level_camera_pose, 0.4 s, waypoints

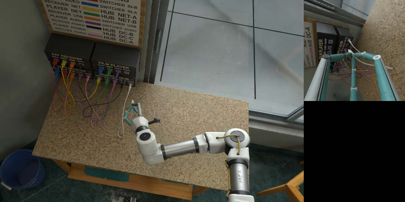R 1 1169 532, -22 57 79, -20 77 -61, 6, tips 0 -15 200, 7 1 199, -7 2 199. Base. Camera 1419, 8 89 44, 100 -8 0
R500792383478557579480577439006t500500500i500500500m500500500 B500500500

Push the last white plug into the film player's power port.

R488783391474548584452569446004t500501500i488498496m512499496 B500501500
